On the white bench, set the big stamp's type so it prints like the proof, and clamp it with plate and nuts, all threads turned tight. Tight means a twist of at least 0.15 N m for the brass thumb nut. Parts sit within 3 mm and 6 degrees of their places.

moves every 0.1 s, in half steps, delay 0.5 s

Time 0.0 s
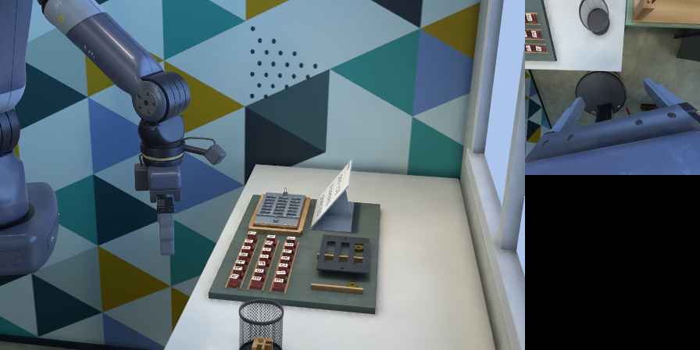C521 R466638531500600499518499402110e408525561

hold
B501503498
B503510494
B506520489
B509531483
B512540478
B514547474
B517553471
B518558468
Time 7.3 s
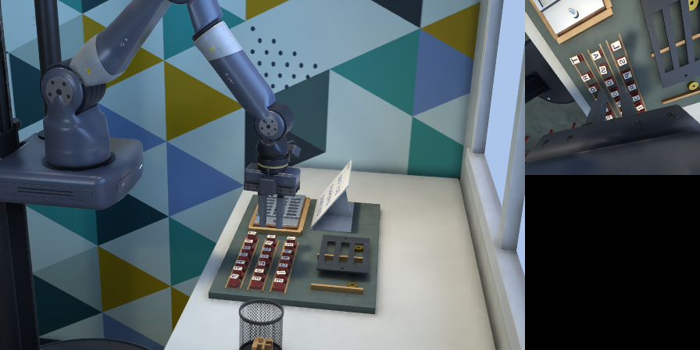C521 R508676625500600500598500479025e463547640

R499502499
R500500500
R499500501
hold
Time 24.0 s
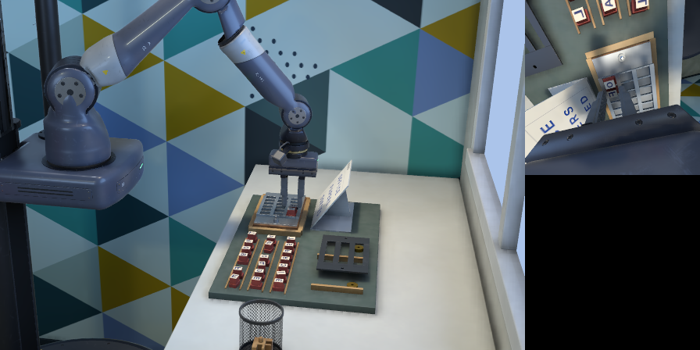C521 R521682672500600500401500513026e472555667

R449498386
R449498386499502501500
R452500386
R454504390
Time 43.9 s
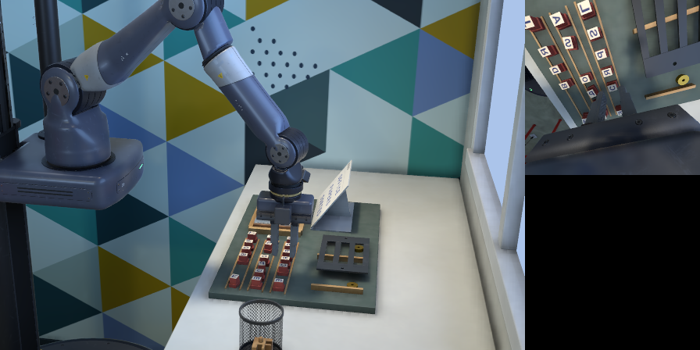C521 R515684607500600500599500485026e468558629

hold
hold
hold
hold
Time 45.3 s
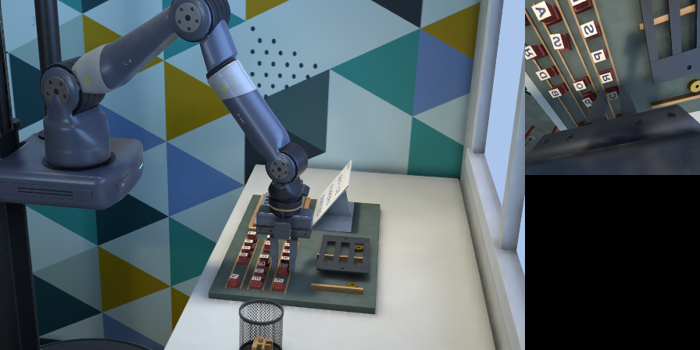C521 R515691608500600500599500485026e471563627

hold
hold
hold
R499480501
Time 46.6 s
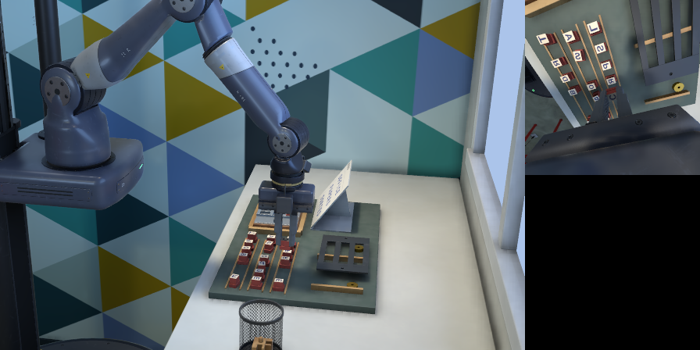C521 R516678616500600500599500486017e467555633

R511498631
R511500626
R511500620
R510502607
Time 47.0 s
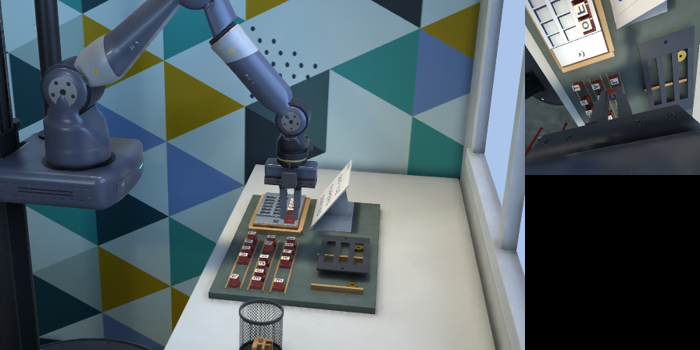C521 R519677644500600500599500486017e468551648

R505512578
R502520547
R502520518
R500516503
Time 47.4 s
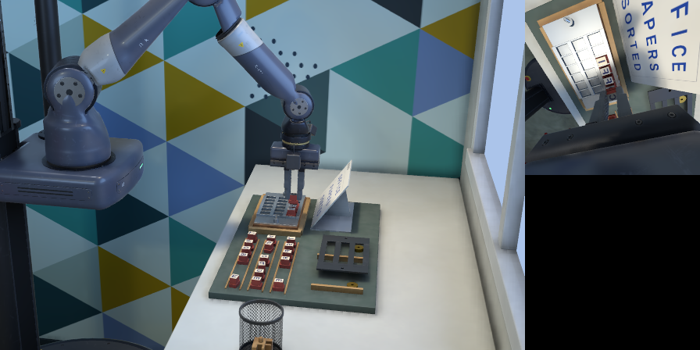C521 R522677673500600500599500486017e470552665

R499510499
R499506499
hold
hold
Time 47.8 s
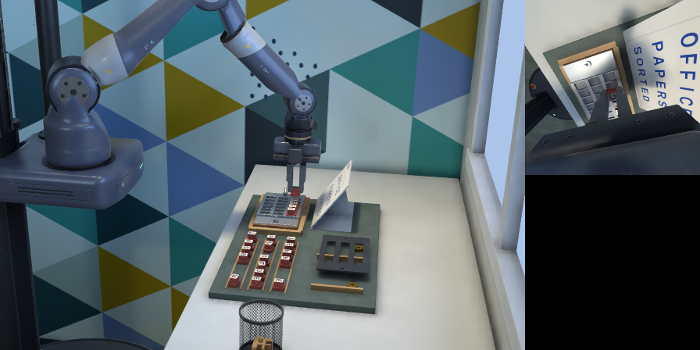C521 R524680688500600500599500486017e471556676

hold
R499500499
hold
hold
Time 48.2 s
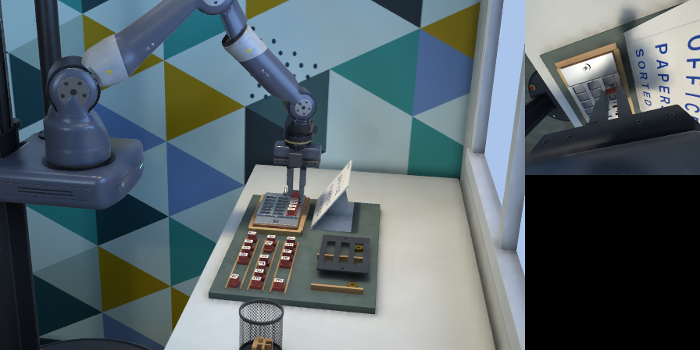C521 R524683688500600500599500486017e472558676

hold
R497500497
R497504497
R497506497
R497504497
R499504499
R499506499
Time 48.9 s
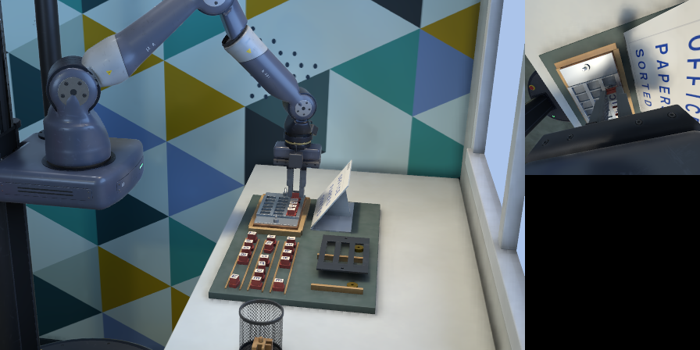C521 R524683688500600500599500486017e472558676

R499506499
R499504499
R499506499
hold
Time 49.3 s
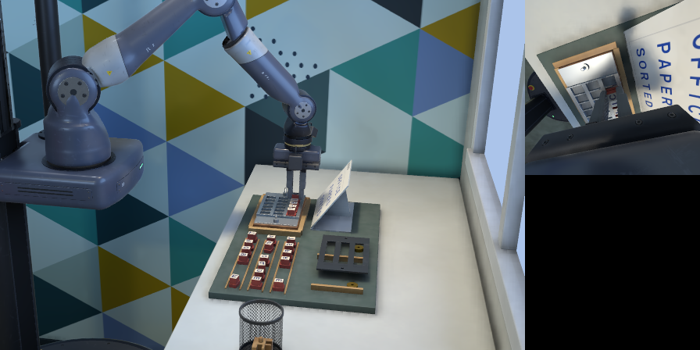C521 R524684688500600500599500486017e473559676

hold
R499498499
hold
hold
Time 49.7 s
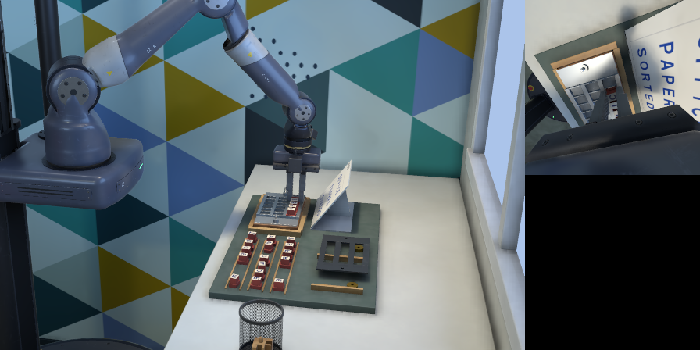C521 R524686688500600500599500486017e474560676

R499498499500500500510
R499498499500500500504
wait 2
R499490499500500500505
R499474499
R491464480500512500500
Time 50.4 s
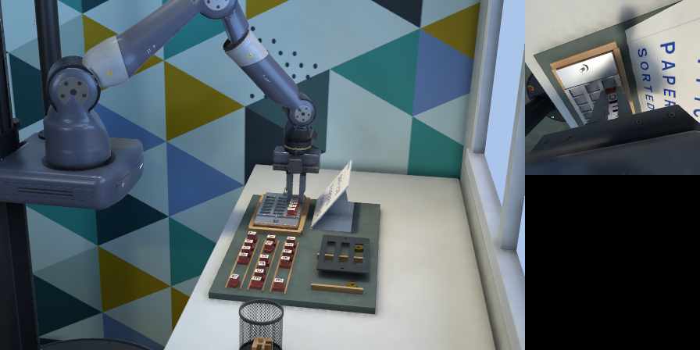C521 R524686688500600500599500486022e474560676

R478464448500532500500
R469474417500546500500
R464488397500554500500
R459496387500560500500
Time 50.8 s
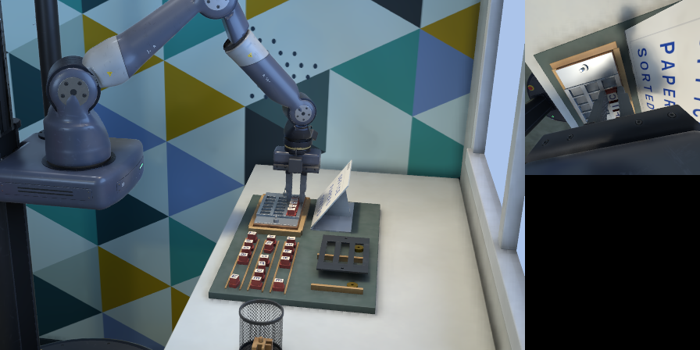C521 R524685688500600500599500486021e474560676

R456498382499562501500
R456498382499560501500
R458500386499560499500
R458500386499560499500
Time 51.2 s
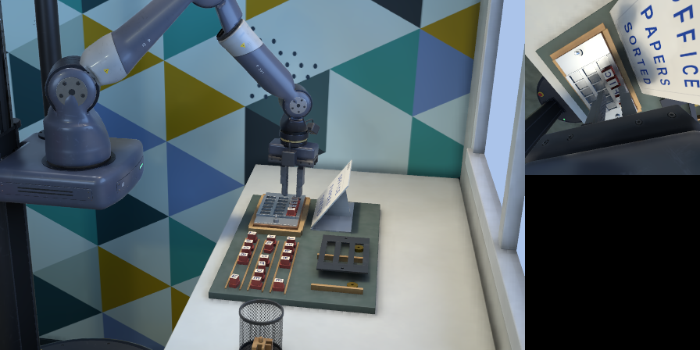C521 R520679678500600500594500466026e470553670

R458498386499560501500
R459498384499560501500
R459498387500558500500
R456500384500560500500
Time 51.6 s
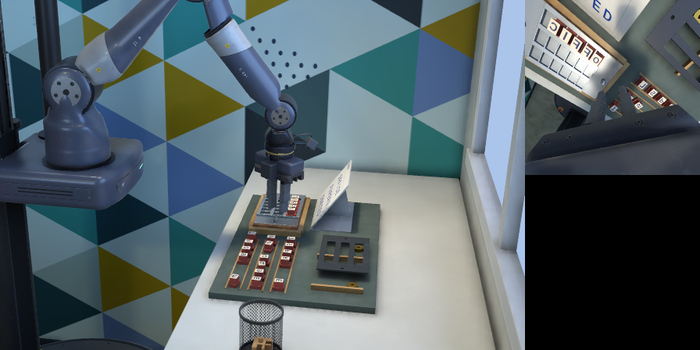C521 R511678652500600500569501428026e467548655

R458500386499560501500
R462506396499554501500
R469514414497546500500
R478524439499536499500
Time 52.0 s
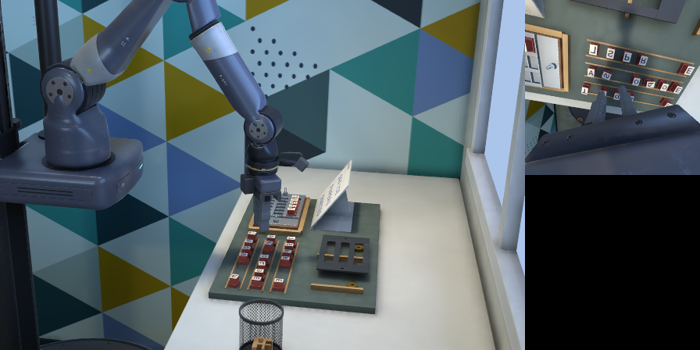C521 R502678627500600500530500404026e463546640

R488528469500524500500
R494524489499514501500
R497518497
R500512500
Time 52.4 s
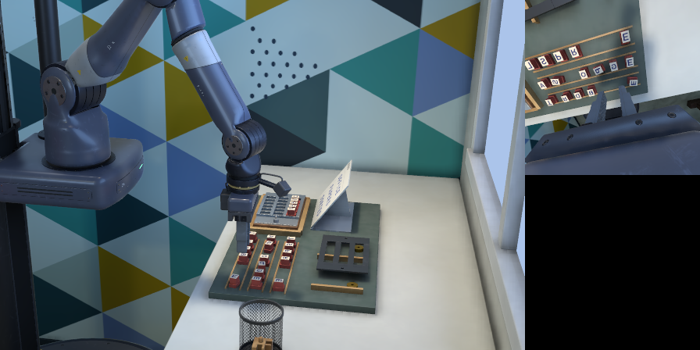C521 R493679603500600501485501401026e457548624

R500506500
R500502500
R499502501
hold
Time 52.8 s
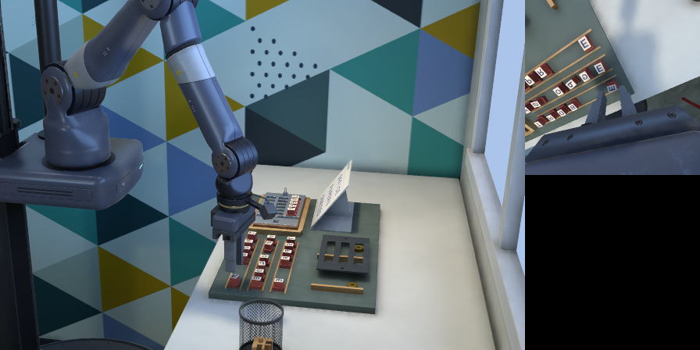C521 R490685594500600500465500406026e457552618

hold
hold
hold
R499506501
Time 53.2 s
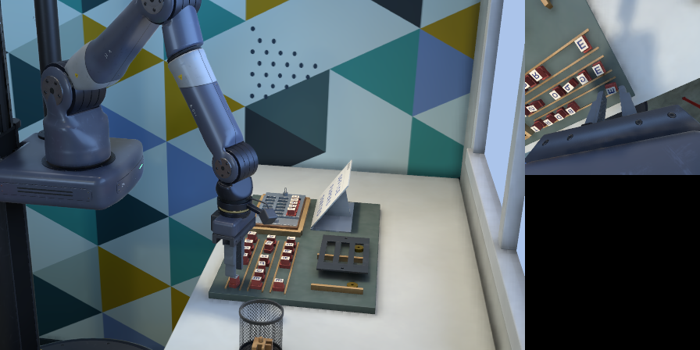C521 R490687594500600500465500406026e458553617

R500516503500498500500
R500520503
R499520501
R500512500
R500506500
hold
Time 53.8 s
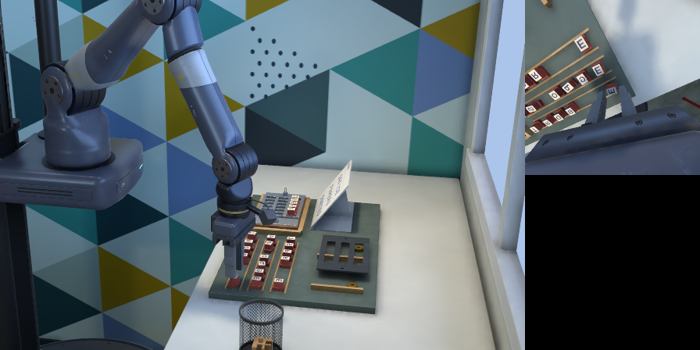C521 R490687594500600500465500406026e459554617

hold
R499500501501500499486
hold
R497498500
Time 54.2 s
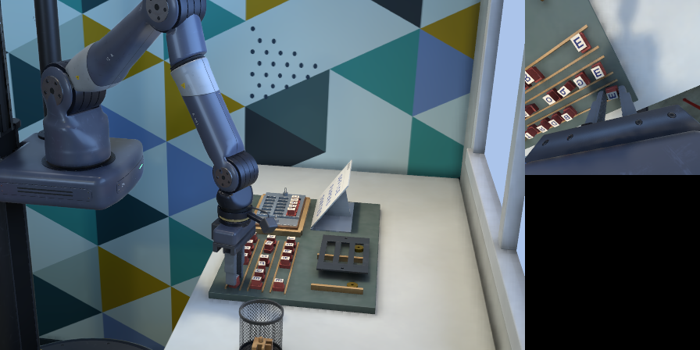C521 R490691594500600500466500406026e460557616

hold
hold
hold
hold
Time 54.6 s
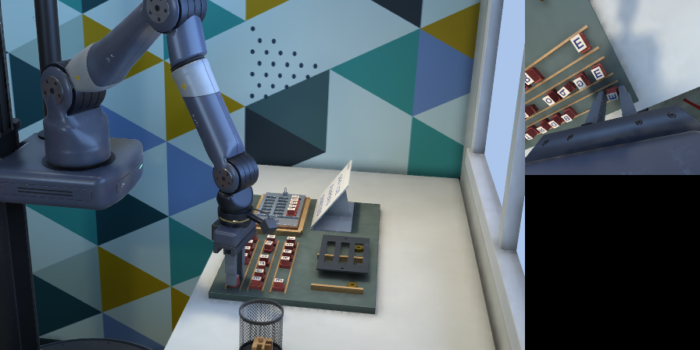C521 R491692594500600500466500406022e461557616

hold
R500500500
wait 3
R499480501
R500460506500496500500
R506438523500482500500
R513430544500468500500
R526446579500454500500
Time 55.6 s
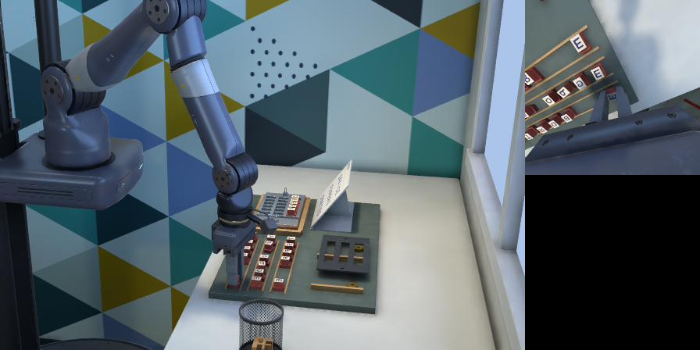C521 R491692594500600501466501406017e461557615

R536474606500444500500
R539492620500440500500
R541498621500440500500
R539500620501442499500
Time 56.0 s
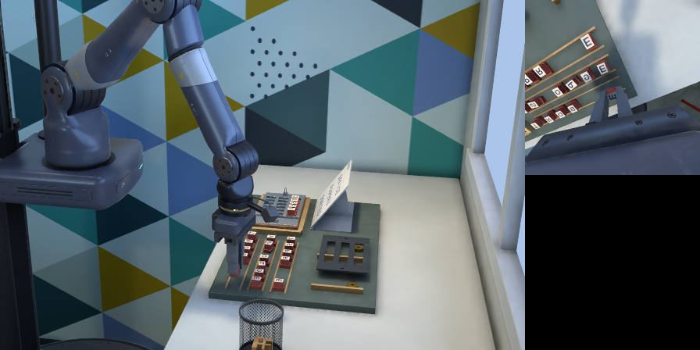C521 R491684596500600500471500404017e458552619

R539500623501440499500
R539500623501440499500
R539500620501442501500
R541498618501442501500
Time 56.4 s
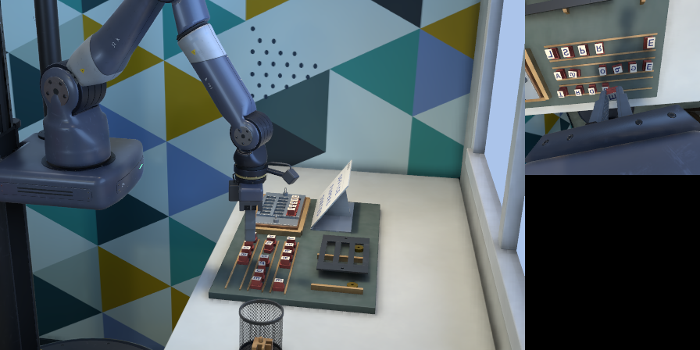C521 R499677617500600500511500401017e459545634

R542498620501440499500
R541500621501440499500
R538500618503440500500
R537500609503446500500
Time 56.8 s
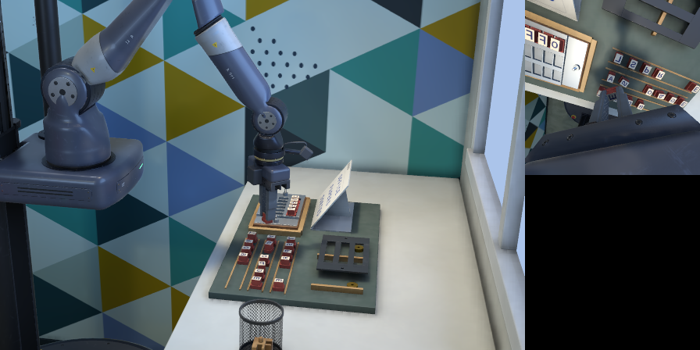C521 R508677644500600499554499416017e464546650

R532502593501454499500
R520512565501464499500
R510520535501476499500
R504520513501490499500
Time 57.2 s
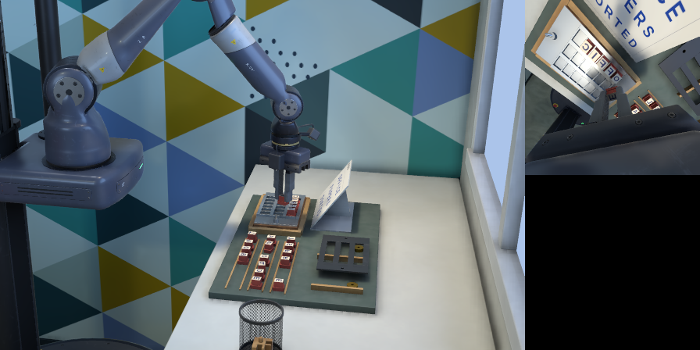C521 R517677671500600499585500447017e468550666

R500516503
R499510499500500500500
R497504497
hold
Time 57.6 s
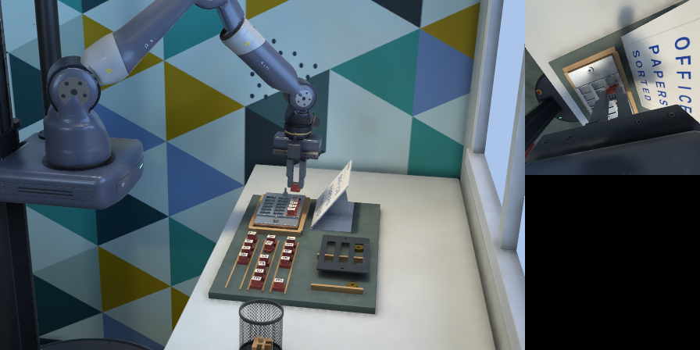C521 R524678691500600500598500481017e470556678

R497500497
hold
hold
hold
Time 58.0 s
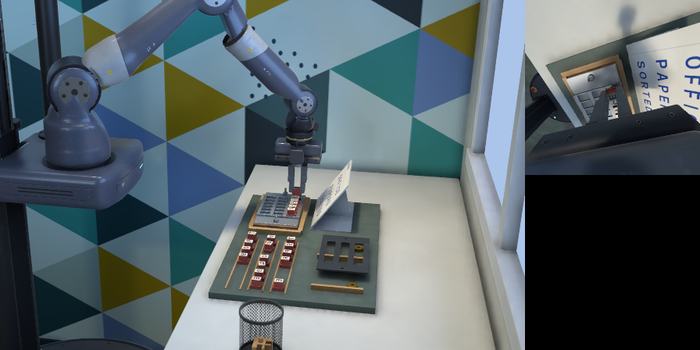C521 R525682693500600500599500486017e472559679

hold
R499500499
hold
R499498499
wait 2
R499498499
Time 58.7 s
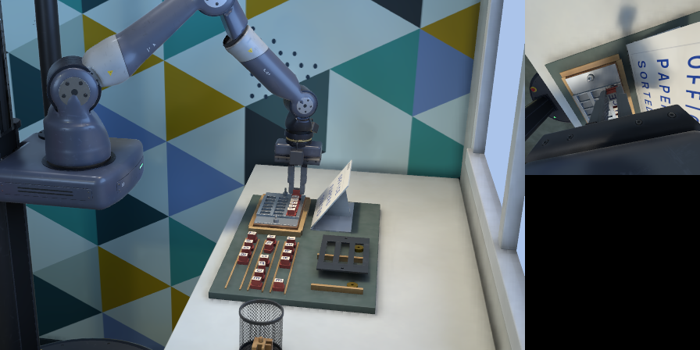C521 R524683693500600500599500486017e472559679

hold
R499498496
hold
hold
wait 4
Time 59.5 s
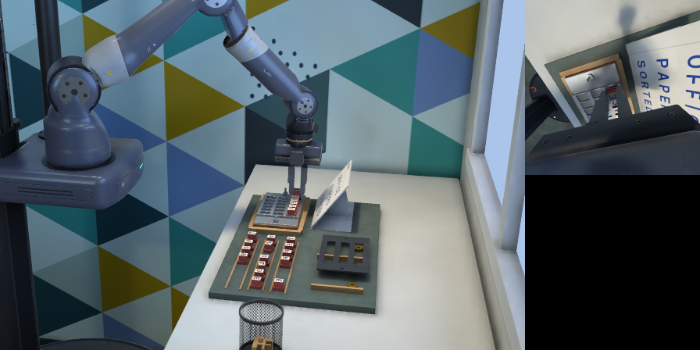C521 R525683693500600500599500486017e472559679

R497500500
R497504500
R497506500501498499500
R499506499
R497504497
R499504499
R499504499
R499504499
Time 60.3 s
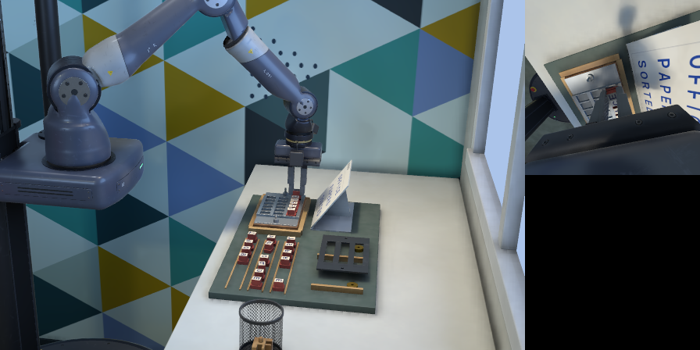C521 R524684693500600500599500486017e473560679

R499504499500500500500
hold
hold
hold
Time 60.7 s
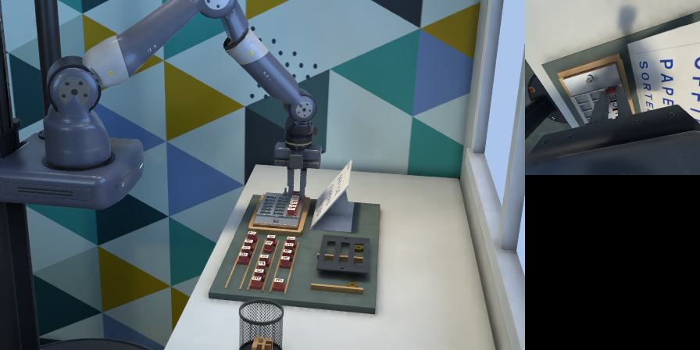C521 R524685693500600500599500486017e473560679

R499500499500500500510
R499500499500500500504
hold
hold
R499488499500500500503
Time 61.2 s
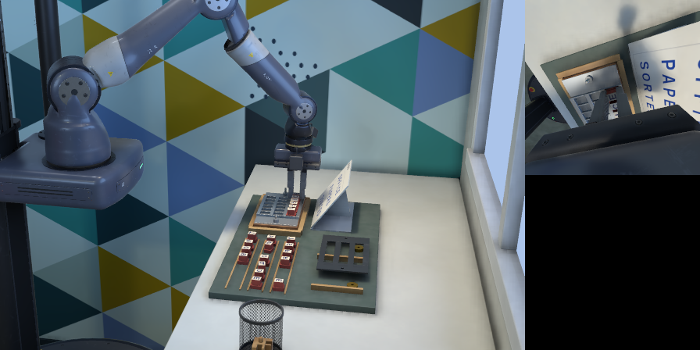C521 R524686693500600500599500486017e474561679

R499472499500502500500
R494464480500512500500
R485464446500528500500
R476474415500542500500
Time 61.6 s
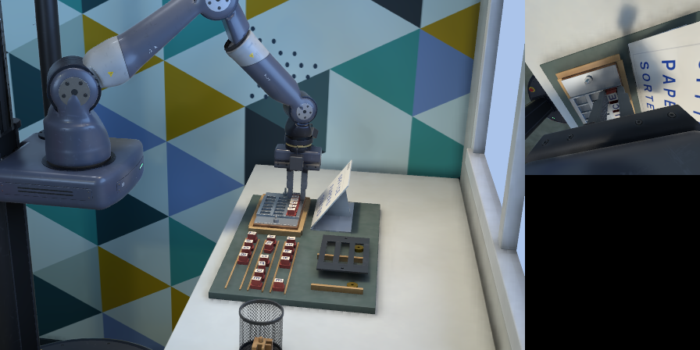C521 R524686693500600500599500486021e474561679

R473488393500552500500
R470498384500554500500
R470498379500554500500
R469498380500554500500
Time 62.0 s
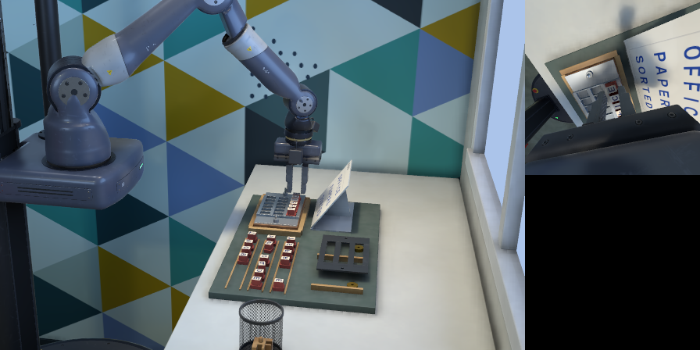C521 R524681690500600500598500480024e472558678

R469498380500556500500
R470498382499556501500
R472498383497554500500
R470500382497554500500
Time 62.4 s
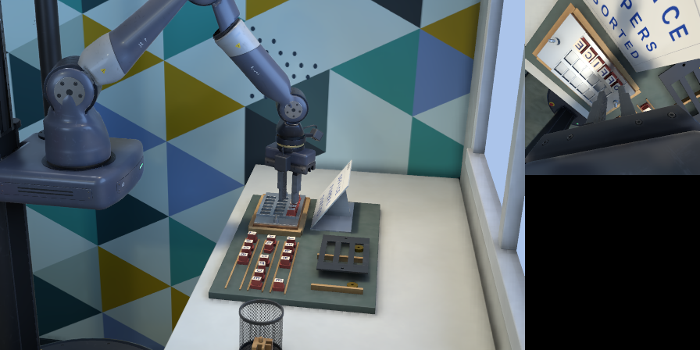C521 R518679666500600501583500444024e469552665

R470500382500554500500
R473504393500550500500
R476514410499544501500
R484524437499534501500
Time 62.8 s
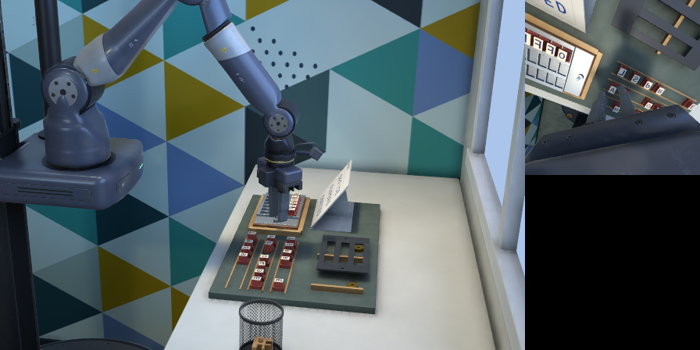C521 R512678640500600501553501415024e467549649

R491528466499522501500
R496526487499512499500
R499520499499504499500
R499510501
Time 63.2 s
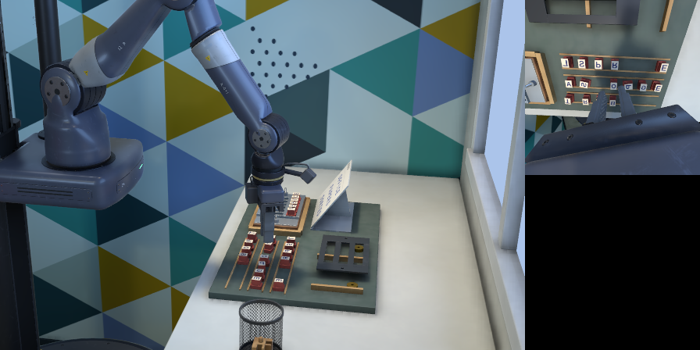C521 R506679616500600501516501401024e463549634

R499506501
hold
hold
R500500500
